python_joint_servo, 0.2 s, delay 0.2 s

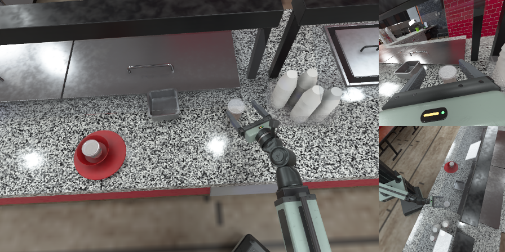R joints -47 7 48 -25 -51, 503 613 168, 38 88 -28, 92 -39 0, 100. Torso joints 571. Camera 39 416 1015, 29 32 -90, 68 -74 -4
arm.servo_j([-0.827, 0.007, 0.841, -0.441, -0.891])
arm.gripper.move(0.100)
torso.move(0.571)

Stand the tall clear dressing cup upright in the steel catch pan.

arm.servo_j([-0.817, 0.007, 0.836, -0.434, -0.886])
